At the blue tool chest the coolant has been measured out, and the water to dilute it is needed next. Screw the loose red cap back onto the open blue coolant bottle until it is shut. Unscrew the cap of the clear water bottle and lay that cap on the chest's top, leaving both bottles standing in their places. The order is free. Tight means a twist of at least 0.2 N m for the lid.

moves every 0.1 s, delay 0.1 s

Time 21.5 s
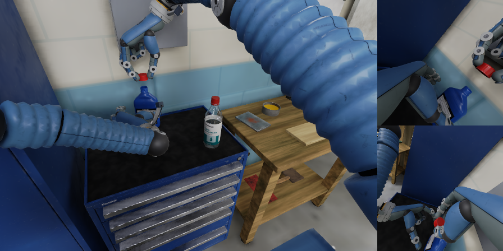C535 R456568436500600500401500485028t526546697i541598699m510602700r481569590e527499347 L446615437508531595600500492143t527510698i541341700m511341700r481435607e413540307

hold
L501502509t500499500
R501499494 L502507520t500493502i500503501m500503500r500500498
L503512531t500497500i500503500r500501500
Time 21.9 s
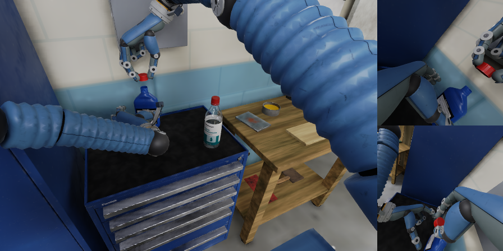C535 R456568436500600500401500485028t526546697i541598699m510602700r481569590e527499347 L446616439508531595600500492142t527509698i541341700m511341700r481435607e413541307

L503513534t500496501i500502500m500502500r500500499
L503511533t500489501i500504501m500505500r500499496
L503509529t500501500i500499500m500501500r500500501
R500498494 L502507524t500495500i500503500m500504500r500500499
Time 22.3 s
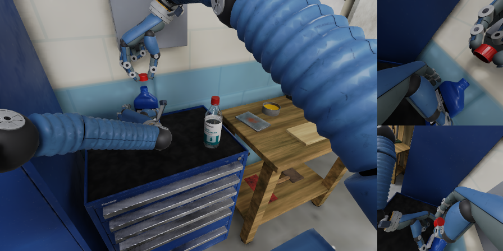C536 R456568436500600500401500485028t526546697i541598699m510602700r481569590e527499347 L448621451508531595600500492128t527499700i541346701m511346700r481435604e422550308

Rt502521495m500487495 L501505519t500506498i501499499m500499500r500500503
L500502511t500501500i500499500m500502500r500500501
Lt500505499i500499500m500498500
hold
